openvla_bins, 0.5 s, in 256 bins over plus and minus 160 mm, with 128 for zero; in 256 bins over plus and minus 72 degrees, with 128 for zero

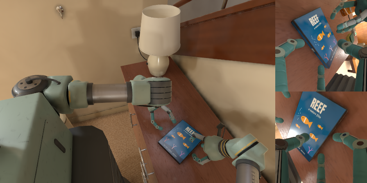R 263 247 673, -30 30 90, 58 81 -8, 59, tips 0 -37 146, 32 19 146, -32 19 146. L 155 153 757, 57 81 -9, 30 -31 -90, 81, tips 0 48 147, 42 -24 147, -42 -24 147. Camera 717, -5 -69 -72

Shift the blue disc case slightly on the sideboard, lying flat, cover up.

127 136 132 128 128 128 105 128 128 128 128 128 128 128 128 128 128 136 130 128 128 128 146 128 128 128 128 128 128 128 128 128
